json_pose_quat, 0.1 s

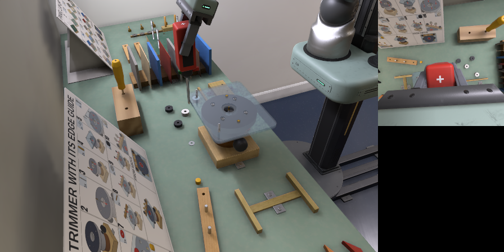R 653 189 328, 37 -1 -93, -4 -100 0, 42. Base. Camera 836 805 641, -22 -72 -66, -94 33 -5
{"arm": {"position": [0.653, 0.189, 0.328], "rotation": [0.003, 0.982, -0.020, 0.190], "gripper": 0.042}, "base": [0.000, 0.000, 0.000]}

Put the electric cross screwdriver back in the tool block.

{"arm": {"position": [0.690, 0.150, 0.325], "rotation": [0.003, 0.981, -0.020, 0.192], "gripper": 0.032}}
